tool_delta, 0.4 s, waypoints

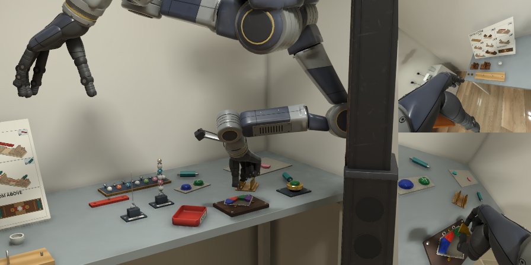R 107 530 1503, 0 100 1, 45 -1 89, 8, tips 17 30 107, 18 62 108, 6 44 67, -10 41 60, -21 40 54. L -249 147 952, 0 100 0, 96 0 -27, 96, tips 15 12 123, 21 -106 124, 4 -106 125, -13 -107 122, -28 -104 102. Base. Camera 586, -1 24 97, 100 3 0

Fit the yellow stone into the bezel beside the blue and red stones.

R491462524501500493496t500501499i500496499m500500501r500500500l501500500 L500500500 B500500500
